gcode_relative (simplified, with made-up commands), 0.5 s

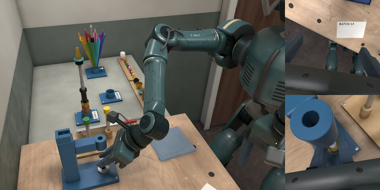R 639 -134 861, 53 -45 -72, -65 -76 -1, 20. L 443 224 1030, 0 0 -100, 0 -100 0, 110. Base. Camera 824 343 1440, -46 -68 -57, -83 55 1

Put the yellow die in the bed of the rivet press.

T1 G91 G1 X2.2 Y0.0 Z-17.0 A0.0 B0.0 C0.0 S10.9
